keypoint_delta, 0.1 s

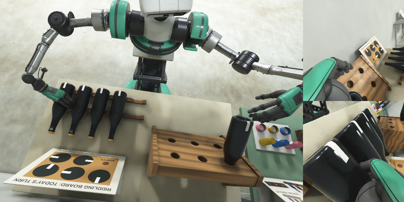R -459 900 355, -2 97 -26, 99 0 -10, 91, tips 15 -6 124, 21 105 124, 4 94 125, -12 95 122, -28 101 104. L 452 492 211, -49 87 10, 67 29 68, 96, tips 15 11 123, 21 -105 125, 4 -105 126, -12 -106 122, -28 -102 104. Base. Camera 950, 9 92 39, 100 -10 0

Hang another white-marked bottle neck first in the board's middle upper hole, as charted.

R499502500525499497474499502t500523502i500488503m500496500r500498500l500503498 L500500500t500500500i500500501m500500500r500501500l500498500
